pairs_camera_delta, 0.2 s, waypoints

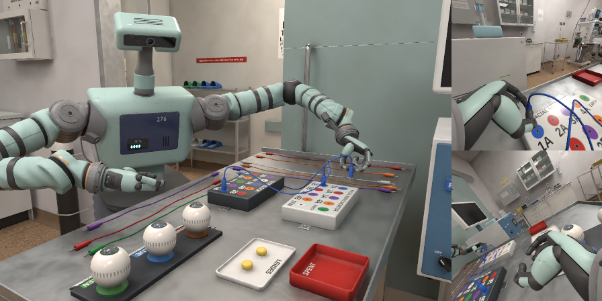R -142 63 767, 75 6 66, 64 21 -74, 10, tips 15 23 91, 15 55 91, 5 37 62. L 327 56 920, -44 83 -35, -75 -12 65, 1, tips 14 -29 90, 16 -48 92, 5 -38 53. Base. Camera 1194, 0 -98 -21

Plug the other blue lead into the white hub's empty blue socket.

R: position x=+0 y=+0 z=+0 rotation rx=-0.5 ry=-0.1 rz=+0.2 grip=-1 thumb thumb_x=+0 thumb_y=+0 thumb_z=+0 index index_x=+0 index_y=+0 index_z=+0 middle middle_x=+0 middle_y=+0 middle_z=-1 | L: position x=-11 y=+6 z=+1 rotation rx=+0.6 ry=+0.7 rz=-0.3 grip=-1 thumb thumb_x=+3 thumb_y=-18 thumb_z=-11 index index_x=+3 index_y=+16 index_z=-11 middle middle_x=+0 middle_y=+0 middle_z=+0 | base forward=+0 left=+0 turn_left=+0.0
